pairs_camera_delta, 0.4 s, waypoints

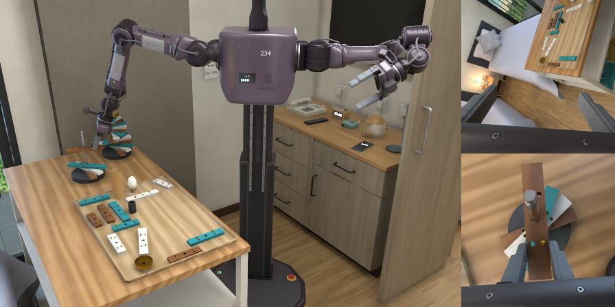R -614 -35 2034, -41 87 27, -26 -39 88, 29. L 396 -183 1411, -86 50 12, 39 49 78, 110. Base. Camera 951, 0 -91 -41

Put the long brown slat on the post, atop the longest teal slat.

R: position x=+1 y=+51 z=+23 rotation rx=+0.1 ry=+0.0 rz=-0.1 grip=-29 | L: position x=+0 y=+0 z=+0 | base forward=+0 left=+0 turn_left=+0.0
